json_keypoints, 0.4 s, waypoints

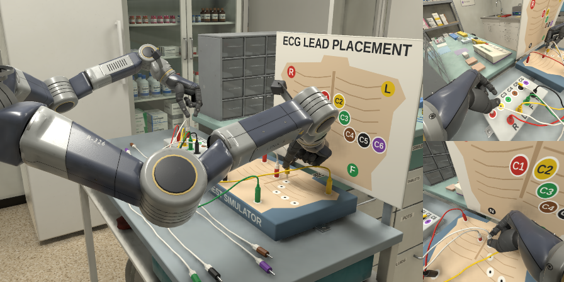R 693 -203 93, -10 56 -82, 98 18 0, 0, tips 14 35 126, 16 56 127, 7 44 67, -10 42 60, -21 40 54. L 655 219 124, -12 -49 -87, -93 36 -7, 1, tips 15 -35 125, 16 -59 125, 6 -43 74, -10 -40 63, -21 -40 57. Base. Camera 108 -844 422, 48 82 -31, 86 -51 -1
{"right": {"points": [705.7, -270.2, 192.2, 683.5, -205.0, 93.5, 703.2, -201.5, 93.4], "thumb": [13.6, 35.4, 125.6], "index": [16.4, 56.2, 126.8], "middle": [6.7, 44.1, 67.3], "ring": [-9.6, 41.7, 59.9], "little": [-21.2, 40.3, 54.3]}, "left": {"points": [669.9, 277.0, 228.3, 645.3, 222.5, 123.7, 665.1, 214.7, 125.2], "thumb": [15.3, -34.6, 124.5], "index": [16.0, -58.5, 125.4], "middle": [6.5, -43.2, 73.7], "ring": [-9.9, -40.1, 63.1], "little": [-21.2, -39.6, 57.3]}, "base": [0.0, 0.0, 0.000]}

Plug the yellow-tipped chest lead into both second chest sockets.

{"right": {"points": [705.6, -270.0, 192.6, 683.3, -205.2, 93.6, 703.0, -201.7, 93.5], "thumb": [16.6, 46.6, 122.5], "index": [17.4, 46.7, 124.0], "middle": [6.7, 44.1, 67.4], "ring": [-9.7, 41.7, 60.0], "little": [-20.9, 40.3, 54.3]}, "left": {"points": [659.7, 241.3, 254.0, 643.8, 204.3, 140.3, 663.9, 190.9, 144.4], "thumb": [15.4, -32.4, 124.5], "index": [15.6, -60.6, 125.6], "middle": [6.5, -43.2, 74.1], "ring": [-9.9, -40.1, 65.1], "little": [-20.8, -39.7, 58.2]}, "base": [-0.2, -0.1, 0.000]}
